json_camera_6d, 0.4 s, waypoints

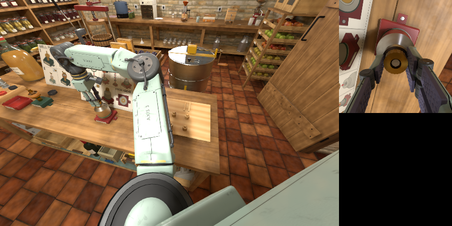R -400 -67 623, 0 67 75, 1 75 -67, 34. Base. Head -22 48. Camera 556, 0 -67 -74
{"arm": {"position": [-0.400, -0.067, 0.623], "rotation": [1.000, -0.008, 0.006, 0.010, 0.747, -0.665], "gripper": 0.034}, "base": [0.000, 0.000, 0.000], "head": [-0.389, 0.838]}

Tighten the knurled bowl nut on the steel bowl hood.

{"arm": {"position": [-0.400, -0.067, 0.623], "rotation": [1.000, -0.009, 0.007, 0.012, 0.747, -0.665], "gripper": 0.044}, "base": [0.000, 0.000, 0.000], "head": [-0.387, 0.838]}
